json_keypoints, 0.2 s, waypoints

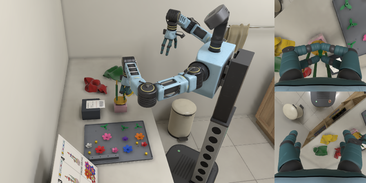R 345 -51 1189, 0 0 -100, 0 100 0, 112, tips 19 -66 131, 19 66 131, -19 66 131, -19 -66 131. L 438 283 988, 0 -1 -100, -18 98 -1, 0, tips 19 6 108, 19 -6 108, -19 -8 108, -19 9 108. Base. Camera -180 1256 1855, 40 -70 -59, -85 -53 6
{"right": {"points": [344.8, -50.7, 1309.2, 344.6, -116.7, 1189.3, 344.6, 15.0, 1189.0], "thumb": [18.6, -65.8, 131.2], "index": [18.6, 65.7, 131.2], "middle": [-18.6, 65.7, 131.2], "ring": [-18.6, -65.7, 131.2]}, "left": {"points": [438.8, 283.4, 1107.8, 436.7, 292.6, 987.7, 440.3, 272.9, 987.8], "thumb": [18.6, 6.0, 107.5], "index": [18.6, -5.7, 107.5], "middle": [-18.6, -8.3, 108.1], "ring": [-18.6, 9.4, 108.2]}, "base": [0.0, 0.0, 0.000]}

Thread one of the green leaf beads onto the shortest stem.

{"right": {"points": [344.9, -50.8, 1309.1, 344.8, -116.8, 1189.2, 344.8, 14.9, 1189.0]}, "left": {"points": [438.0, 282.9, 1100.8, 436.0, 292.0, 980.8, 439.6, 272.4, 980.9], "thumb": [18.6, 3.3, 105.7], "index": [18.6, -1.7, 104.7], "middle": [-18.6, -2.9, 104.4], "ring": [-18.6, 3.9, 104.5]}}
